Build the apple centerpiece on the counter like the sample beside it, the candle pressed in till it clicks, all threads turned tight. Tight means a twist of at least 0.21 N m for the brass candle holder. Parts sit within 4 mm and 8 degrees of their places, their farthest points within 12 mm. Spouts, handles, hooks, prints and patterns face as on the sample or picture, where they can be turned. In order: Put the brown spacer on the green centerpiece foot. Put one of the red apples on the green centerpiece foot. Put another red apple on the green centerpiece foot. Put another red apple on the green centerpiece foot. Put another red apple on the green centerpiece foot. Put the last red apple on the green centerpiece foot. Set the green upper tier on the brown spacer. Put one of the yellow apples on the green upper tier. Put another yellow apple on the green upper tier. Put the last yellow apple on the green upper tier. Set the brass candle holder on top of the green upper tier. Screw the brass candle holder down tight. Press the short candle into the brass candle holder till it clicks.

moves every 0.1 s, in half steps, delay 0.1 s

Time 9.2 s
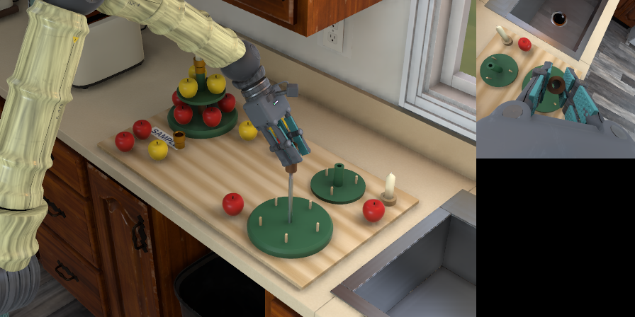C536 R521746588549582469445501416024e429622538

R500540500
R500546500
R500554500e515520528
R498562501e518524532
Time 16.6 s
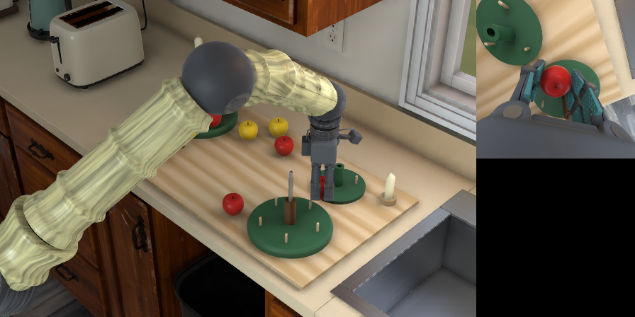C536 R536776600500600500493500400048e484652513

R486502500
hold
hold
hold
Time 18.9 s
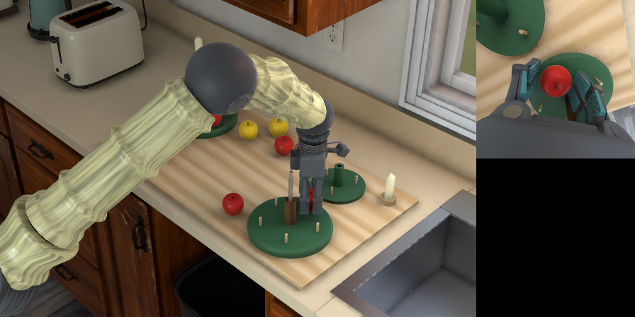C536 R533786600499600500494500400064e486655516

R498472501
R491456511
R482448523
R458454537e476476512
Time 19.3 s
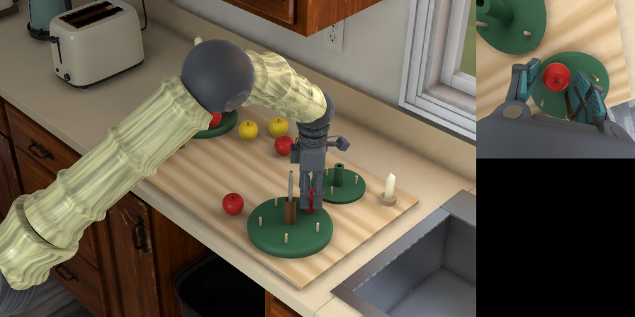C536 R532779602499600501494501400064e483652515

R432466543e469472519
R412486531e463466521
R398504511500500500503e460464516
R393514495e463466509
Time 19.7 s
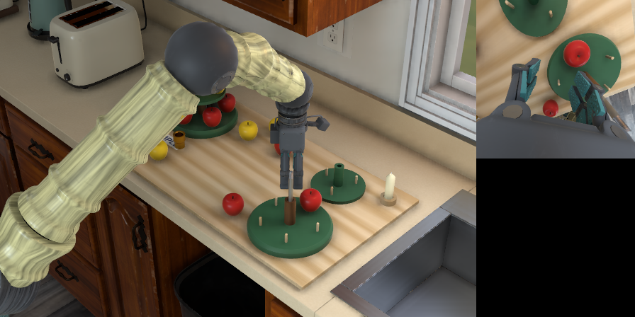C536 R516773609500600500494500400064e475644519

R396520485e463470507
R406524481e467474509
R417522483e471478508
R439514487
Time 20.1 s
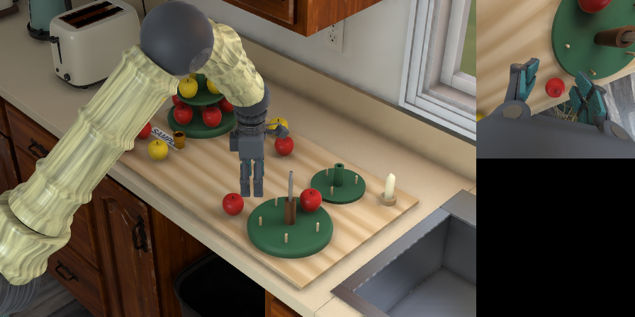C536 R494778605500600500494500400067e467638521

R464508491
R485504496
R494502499
hold
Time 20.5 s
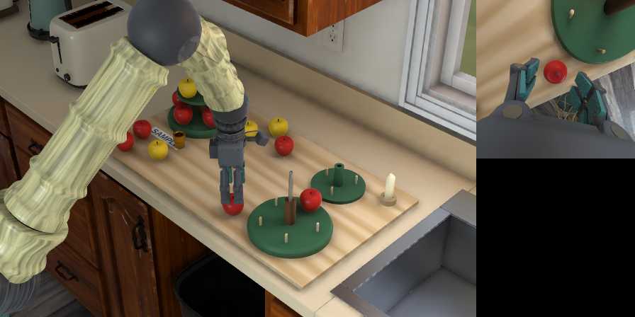C536 R488780604500600501494501400067e465636522

hold
R500508500
R500522500
R500538500
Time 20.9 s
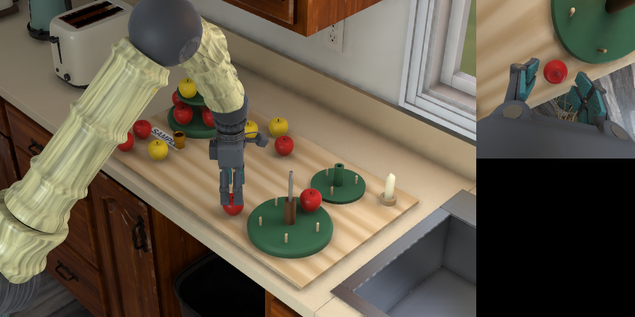C536 R487782604500600500494500400067e466638523

R500546500
R500540500
R498526501500498500500e512516514
R497514500
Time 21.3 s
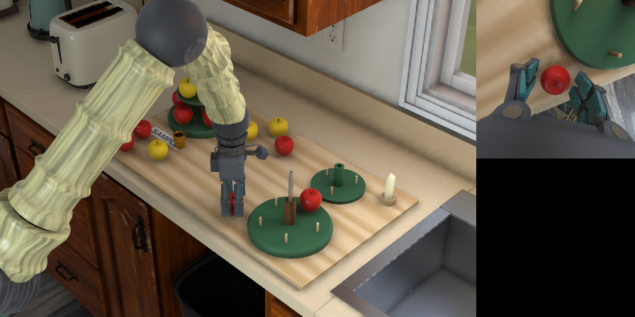C536 R488790604500600500495500400067e468641528

hold
R500498500
R500498500500500500460
R500498500500500500460
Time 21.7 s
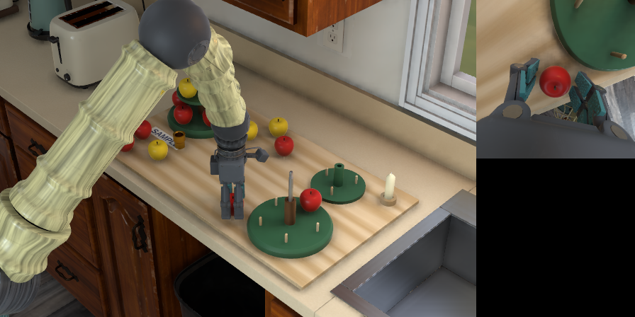C536 R488791604500600500495500400066e468642528

R498500501500500500460
R498500501500500500460
R498498501500500500490
R500488500500502500490
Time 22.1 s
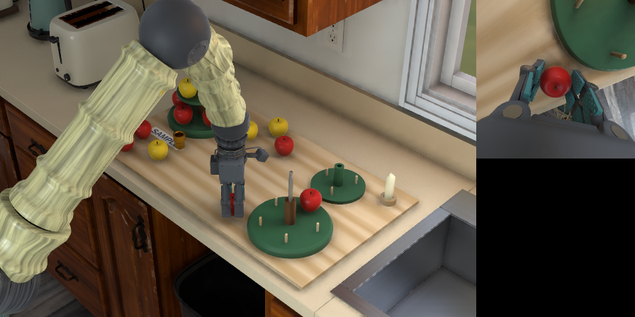C536 R488791604500600500495500400049e468642528

R503476500500502500490
R517464500500506500500
R534460500500512500500
R557454501500520500500e508496473
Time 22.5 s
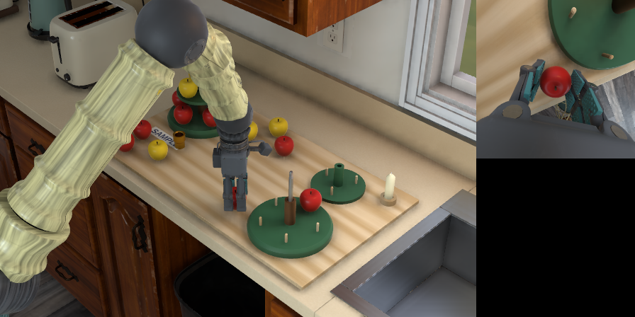C536 R491784604499600500490500401049e468639525

R576450500500526500500e509498474
R581460497499526498500e512504482
R575476498499522498500
R556492499499514498500
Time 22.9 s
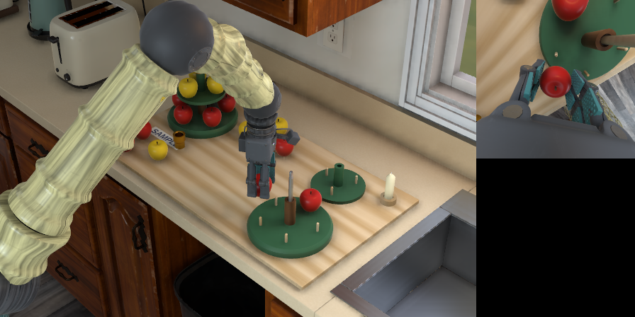C536 R508776604499600500471500404049e471640520

R534502500
R514502500502502499500
hold
hold
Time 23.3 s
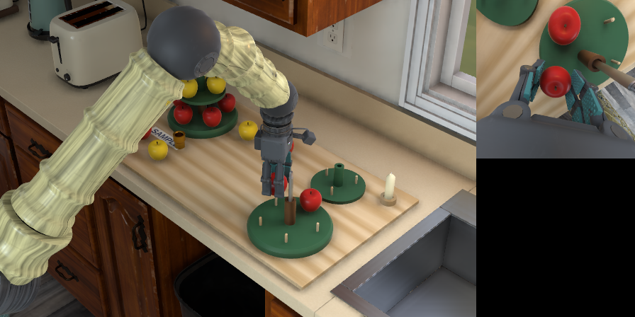C536 R513776604499600500469500405049e472642520

R498500501
hold
hold
R499506498
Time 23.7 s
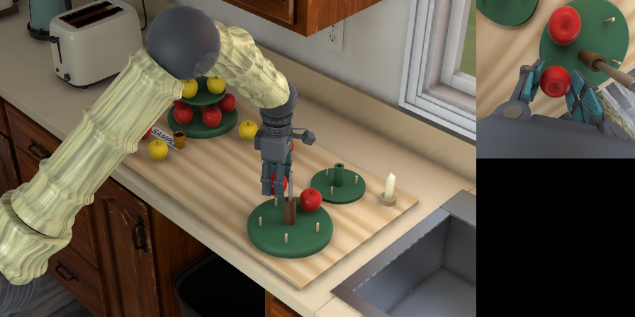C536 R513776604500600500469500405049e472642520

R499516498
R498524501
R500528503
R500528500
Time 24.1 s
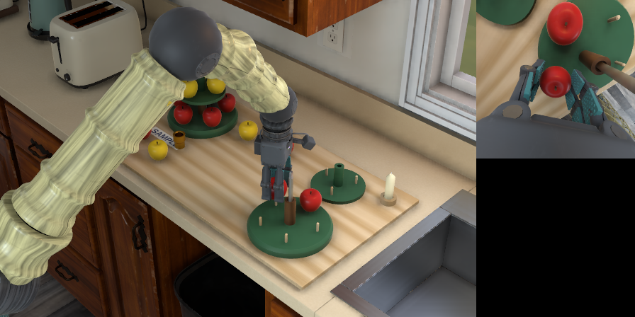C536 R513781604500600500469500405049e473644523

R499524498
R497518500
R498512501500500500515
hold
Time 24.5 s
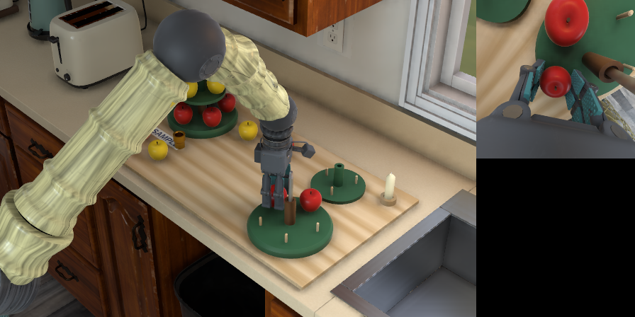C536 R513786604499600500469500405050e474646525

hold
hold
hold
R498488501e500496490
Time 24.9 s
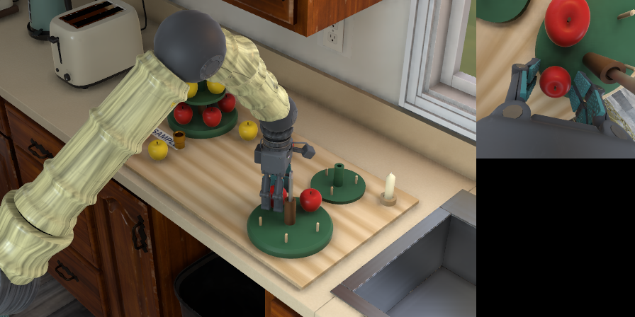C536 R513786604499600500469500405064e474646525

R498472501e495490486
R500452510499494496500e486482490
R500440524498488494500
R504444554497480490500
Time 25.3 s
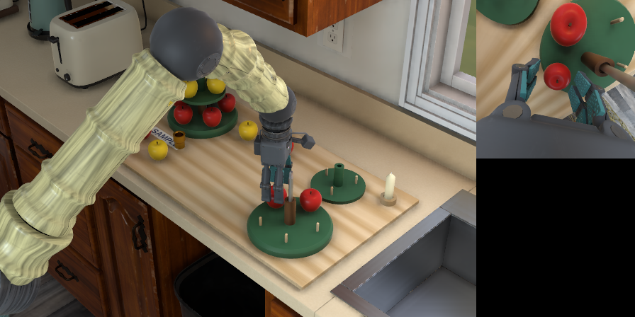C536 R513776606502600500473501404064e472642523

R508462580496472488500
R511484598497470485500
R513502601498470484500e490530576
R513514601500468486500
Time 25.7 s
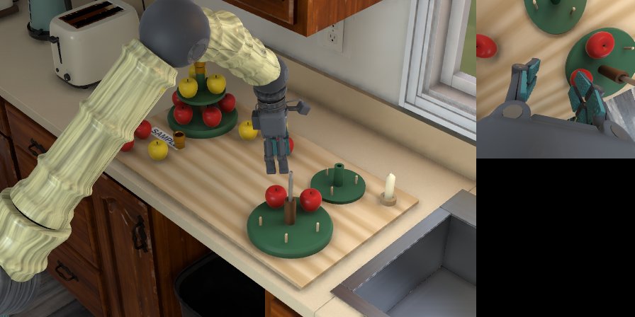C536 R515772626512599499495500400064e468645537

R513520601501468484500
R510522603503468483500
R507522603503468483500e491542567
R505518594504472485500
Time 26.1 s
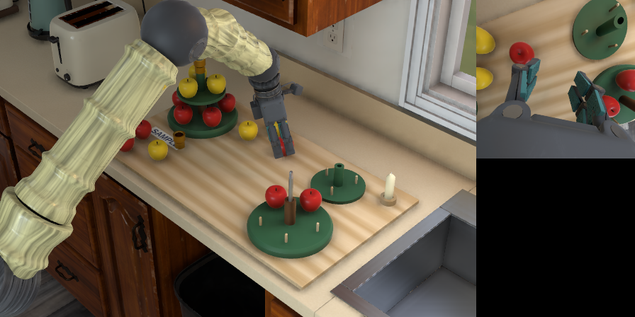C536 R518776648523597504519499402064e466655553

R505514583504476488500
R503510559504482492500
R499504537504488495500
R500500514
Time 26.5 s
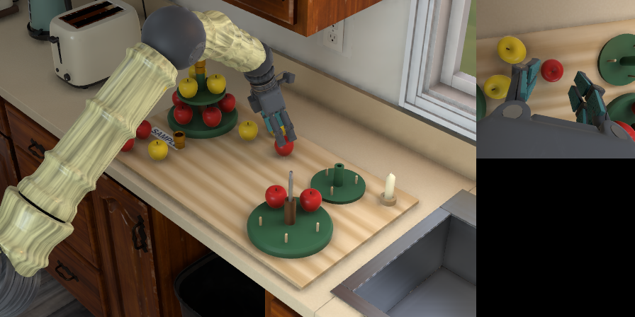C536 R518778662528596509532500405064e464661561

R501498504503498498500
R500500500
R499500498500500500500
hold
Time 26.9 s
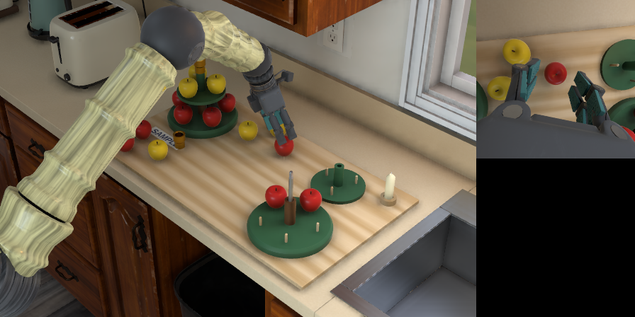C536 R518778663529595510533500406064e464661561

hold
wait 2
R503510500
R506524501
R507540503
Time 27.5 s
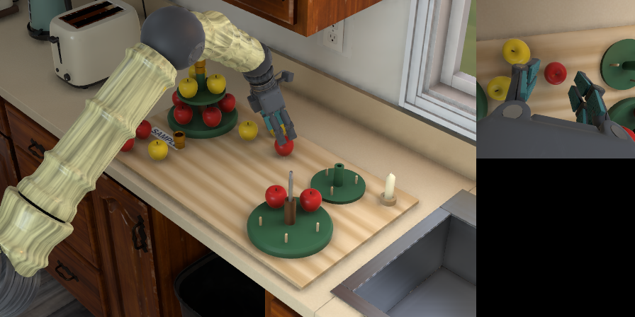C536 R519780662529595510533500406064e464662562

R507550503e510530515
R505544504e511526512
R504530502e507518510
R502512499500500500503e503508505
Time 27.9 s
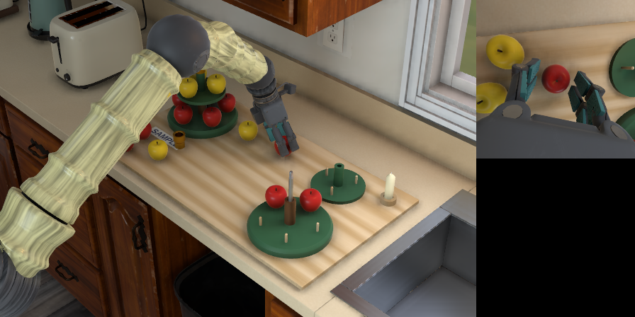C536 R520789663528595510533500406064e466668565

R500502500e500502500
hold
R498500501502500499460
R498500501500500500460
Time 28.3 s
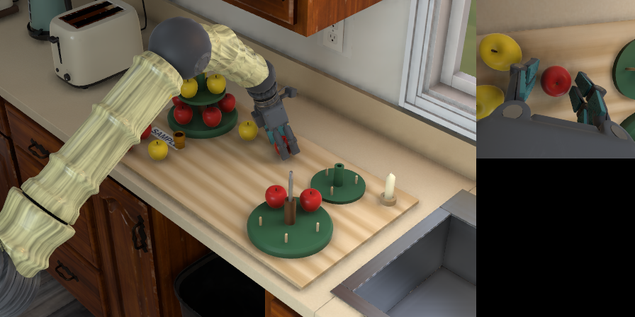C536 R521790663528595510533500406067e466668565

R499498498500500500460
R499498498500500500460
R500496500500500500490
R498486501500500500490
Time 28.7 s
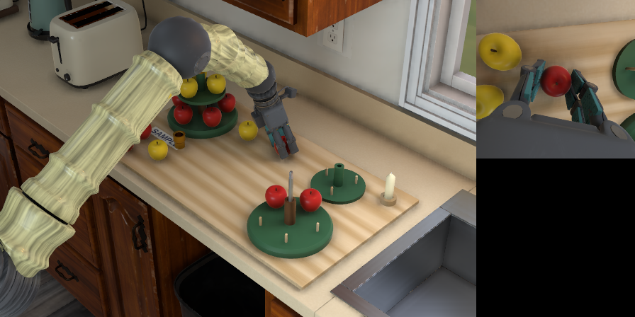C536 R520790663529595510533500406048e466668565

R502474496500498500490
R512466469500492500500
R526462440500482500500e532464431
R537462420500474500500e548464405
